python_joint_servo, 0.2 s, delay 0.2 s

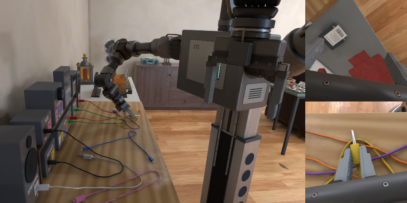R joints 81 69 -126 101 -79 13 124, 195 -514 38, -64 9 -76, 11 99 2, 14. L joints 152 50 -132 117 -84 36 165, 414 397 414, -1 0 -100, -34 94 0, 110. Torso joints 782. Base. Camera 768 669 534, -49 -82 -29, -86 50 6
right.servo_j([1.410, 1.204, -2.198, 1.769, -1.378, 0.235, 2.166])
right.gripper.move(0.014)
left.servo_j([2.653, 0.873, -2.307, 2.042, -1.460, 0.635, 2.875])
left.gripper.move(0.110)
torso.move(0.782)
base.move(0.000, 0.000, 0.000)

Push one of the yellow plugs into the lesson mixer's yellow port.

right.servo_j([1.579, 1.222, -2.198, 1.952, -1.439, 0.100, 1.924])
right.gripper.move(0.000)
left.servo_j([2.651, 0.874, -2.308, 2.042, -1.459, 0.633, 2.875])
